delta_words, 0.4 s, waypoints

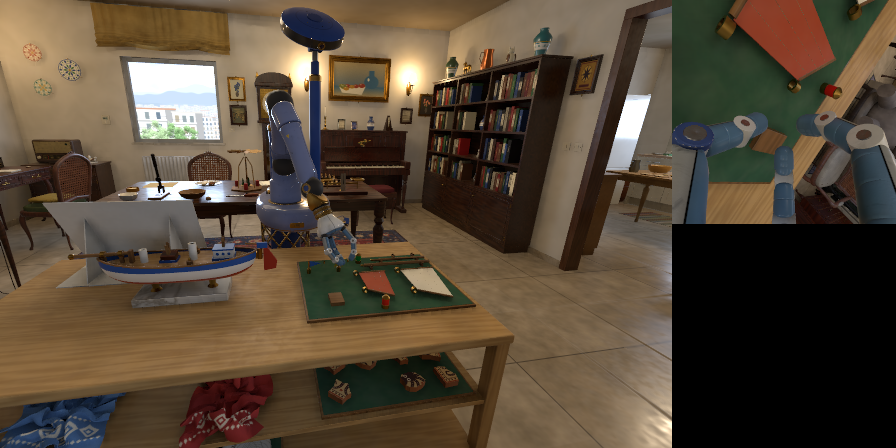R 34 403 892, 43 81 -41, 24 -54 -81, 29, tips 0 -25 145, 18 10 145, -18 10 145. Base. Camera 507, 1 31 95, 100 -2 0

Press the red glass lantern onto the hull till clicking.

R right 77 down 5 near 64 tipnear 3 ccw 1 tipleft 12 open 6t500500501i504503501m497503501 B500500500
